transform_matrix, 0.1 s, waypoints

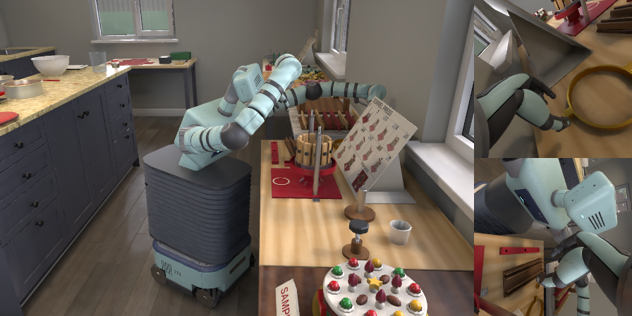R 472 -38 263, 16 41 -90, -94 35 -1, 25, tips 13 14 104, 13 66 105, 5 37 63. L 678 402 63, -16 -9 -98, -49 87 0, 27, tips 13 -11 105, 13 -66 105, 5 -37 63. Base. Camera 1095 -1255 629, -52 76 -39, 83 56 -2
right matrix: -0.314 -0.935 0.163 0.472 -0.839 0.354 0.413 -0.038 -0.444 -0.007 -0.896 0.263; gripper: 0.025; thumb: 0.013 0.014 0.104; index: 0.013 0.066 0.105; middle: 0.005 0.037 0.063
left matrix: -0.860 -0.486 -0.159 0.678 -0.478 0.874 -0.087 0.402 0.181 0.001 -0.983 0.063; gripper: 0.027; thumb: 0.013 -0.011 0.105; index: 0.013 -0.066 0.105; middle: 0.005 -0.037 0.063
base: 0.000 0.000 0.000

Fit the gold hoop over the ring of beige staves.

right matrix: -0.357 -0.914 0.191 0.455 -0.807 0.405 0.430 0.023 -0.471 -0.001 -0.882 0.243; gripper: 0.022; thumb: 0.013 0.016 0.104; index: 0.013 0.062 0.105; middle: 0.005 0.036 0.063
left matrix: -0.855 -0.494 -0.155 0.680 -0.487 0.869 -0.086 0.403 0.177 0.002 -0.984 0.047; gripper: 0.026; thumb: 0.013 -0.010 0.105; index: 0.012 -0.066 0.105; middle: 0.005 -0.037 0.062
